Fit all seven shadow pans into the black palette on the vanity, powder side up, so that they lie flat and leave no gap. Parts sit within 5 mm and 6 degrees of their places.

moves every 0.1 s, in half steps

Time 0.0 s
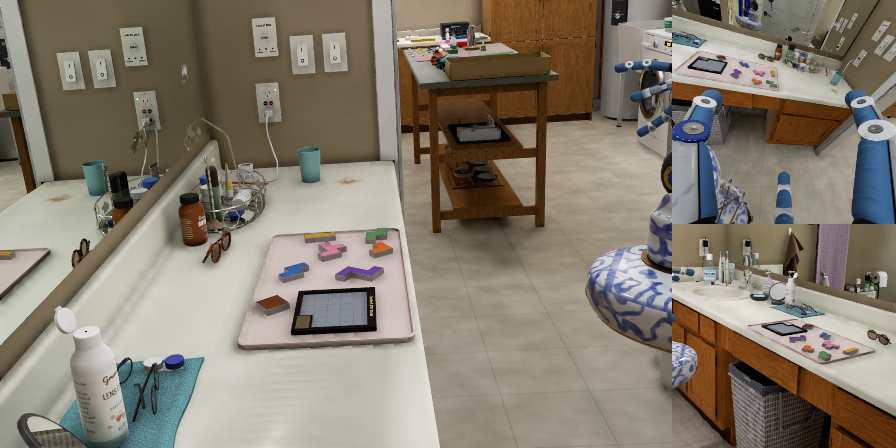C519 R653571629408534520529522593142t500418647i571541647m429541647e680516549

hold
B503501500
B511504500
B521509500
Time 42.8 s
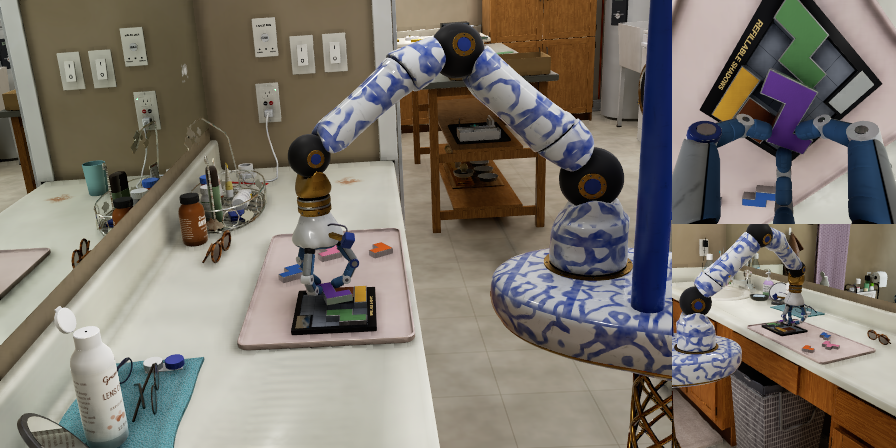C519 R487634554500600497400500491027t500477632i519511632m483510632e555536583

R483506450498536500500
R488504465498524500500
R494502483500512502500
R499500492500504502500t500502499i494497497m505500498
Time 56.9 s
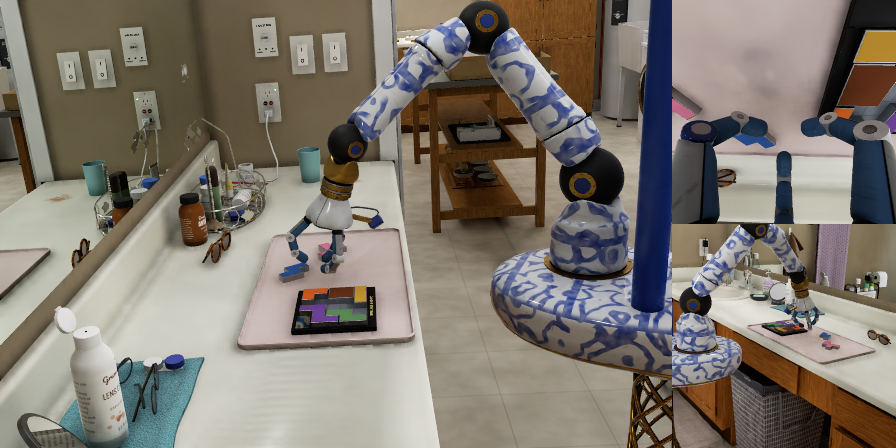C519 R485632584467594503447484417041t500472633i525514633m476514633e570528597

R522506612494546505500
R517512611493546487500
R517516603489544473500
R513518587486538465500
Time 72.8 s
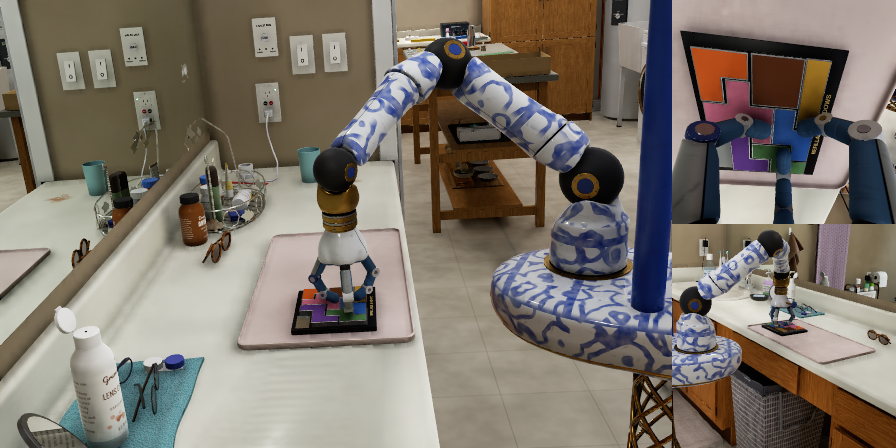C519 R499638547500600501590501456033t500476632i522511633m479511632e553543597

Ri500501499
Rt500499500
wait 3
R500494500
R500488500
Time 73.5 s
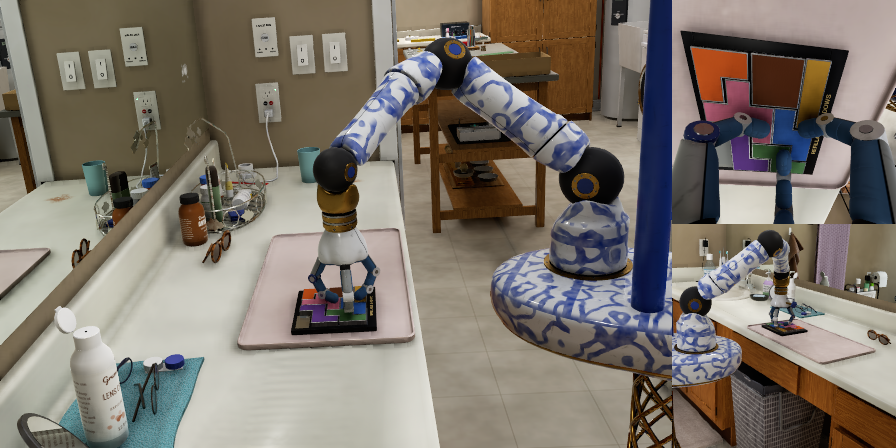C519 R499638547500600501590501456035t500474632i522512632m478513632e553543597

R502480500500500502500
R502474500498500504500t500497500i502502500m498502500
R502466500497500508500i503502500m497502500
R504460502495500515500m498501500
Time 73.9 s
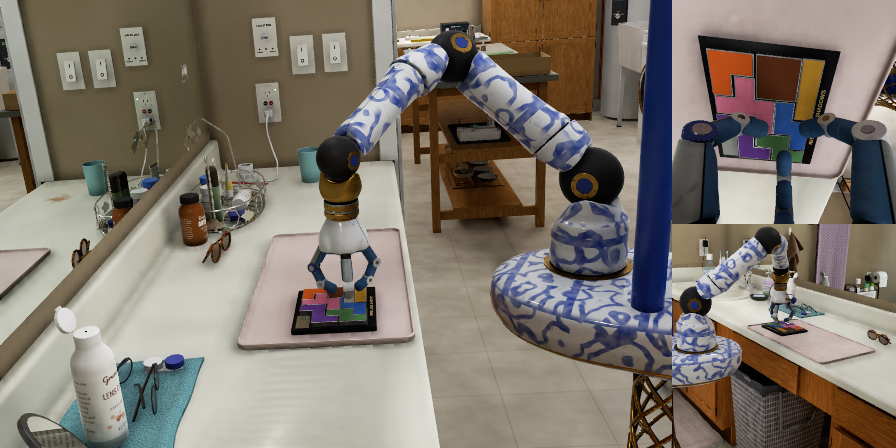C519 R499632547496600500590503456039t500472632i524514632m476514632e557539598

R508454503494500523500t500496500i504502500m496502500
R508450503495500527500t500498500i502501500m498501500
R510450503493500531500t500495503i505503503m495503503
R510452503491500533500i503502503
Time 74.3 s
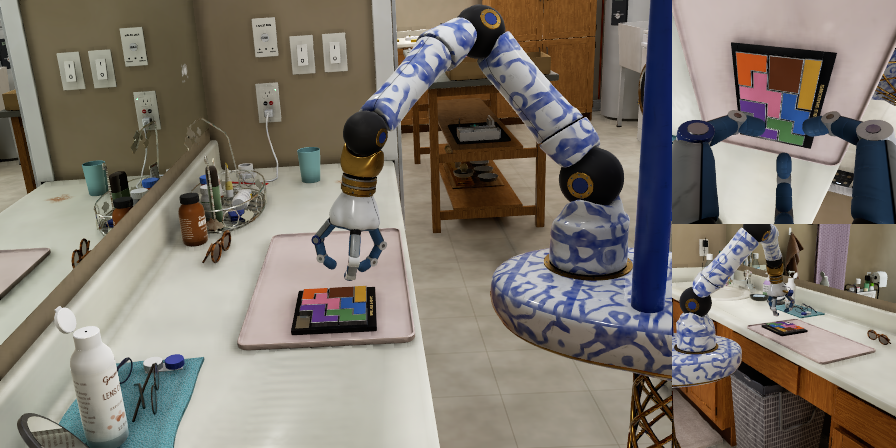C519 R501622547477597496588519456047t500469633i527516633m473516633e571528599

R510454503491500533500t500494506i506503506m494503506
R510458501491500531500t500497503i502501502m498501502
R508464501491500527500t500494506i505503507m495503507e573466482
R506470503493500525500t500498503i501501501m499501501e562474482
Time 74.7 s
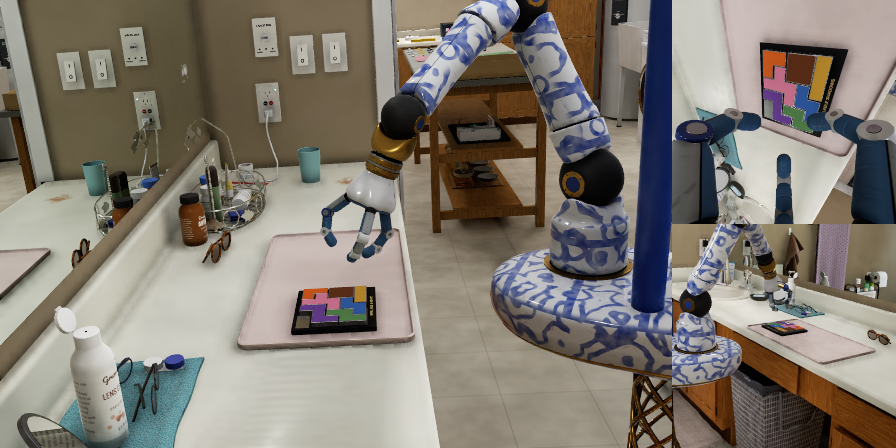C519 R502612547455589490581536454059t500463639i533519639m467519639e589518595

R504480504496500519500t500496505i505503507m495503507e546482481
R504486502497498510500t500496505i504503506m496503506e530488483
R502494500498498504500m496502505e515494490
Rt500498502e504498498
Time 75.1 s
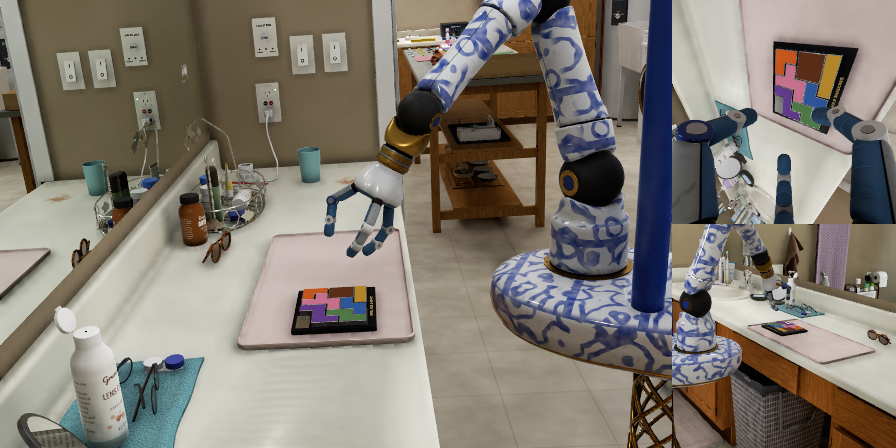C519 R503609547447584488578542454071t500457646i538522646m462522646e596515591

R500500500t500499501
hold
hold
hold
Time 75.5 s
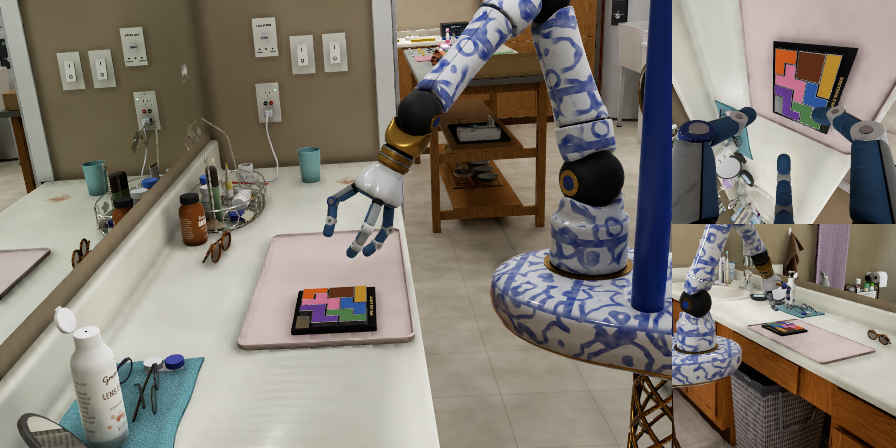C519 R503609547447584488578542454072t500456647i538522647m461522646e596515591

hold
hold
hold
hold
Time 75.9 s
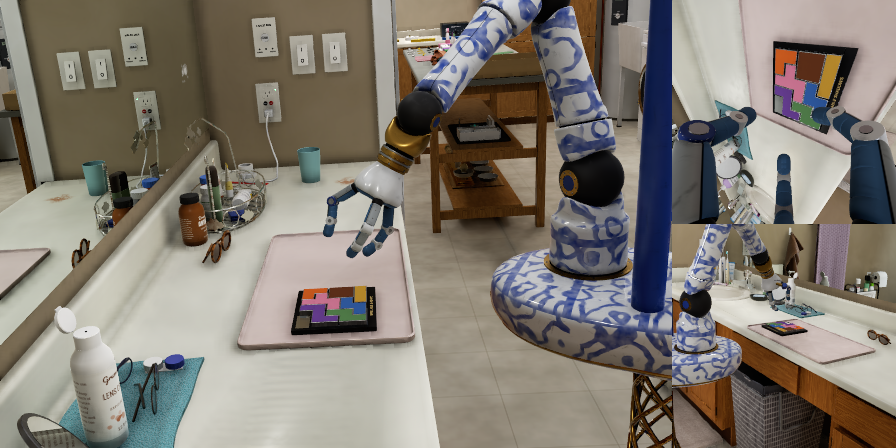C519 R503609547447584488578542454072t500456647i538522647m461522646e596515592

done
